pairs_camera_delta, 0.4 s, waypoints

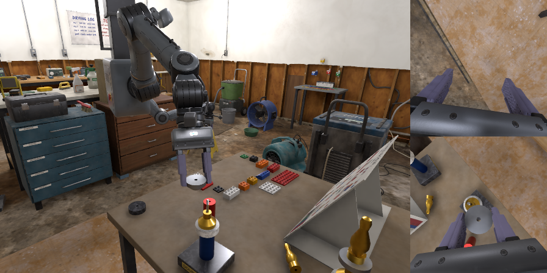R -22 103 570, 9 99 -10, -97 7 -24, 48. L 28 -23 1832, -1 94 34, -31 32 -90, 94. Base. Camera 1323, 1 -94 -34

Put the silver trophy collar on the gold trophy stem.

R: position x=+20 y=+10 z=-18 rotation rx=-0.1 ry=-0.1 rz=-0.1 grip=-9 | L: position x=+0 y=+0 z=+0 | base forward=+0 left=+0 turn_left=+0.0
